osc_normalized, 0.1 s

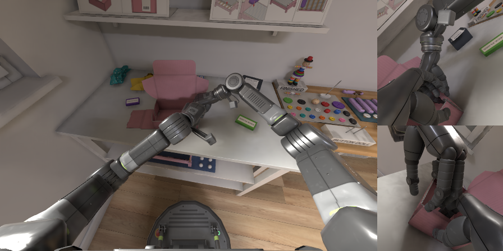R 557 -46 44, -1 22 -98, 1 98 22, 6, tips 14 35 125, 23 57 125, 6 57 126, -10 41 59, -22 41 54. L 491 -42 86, 38 -9 -92, -81 44 -38, 30, tips 15 -24 124, 24 -69 125, 6 -69 125, -10 -40 66, -21 -39 60. Base. Head 0 46. Camera 131 -1 514, 61 0 -79, 0 -100 0

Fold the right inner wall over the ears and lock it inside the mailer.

[0.000, 0.000, 0.000, 0.000, 0.000, 0.000, 1.00, 0.000, 0.000, 0.000, 0.000, 0.000, 0.000, 0.000, 0.000, 0.000, 0.000, 0.000, 0.000, 0.000, 0.000, 0.000, -0.001, 0.001, -0.020, 0.000, 0.000, 0.000, 0.38, 0.000, 0.000, 0.000, 0.000, 0.000, 0.000, 0.000, 0.000, 0.000, 0.000, 0.000, 0.000, 0.000, 0.000, 0.000, 0.000, 0.000, 0.000, 0.000, 0.000]
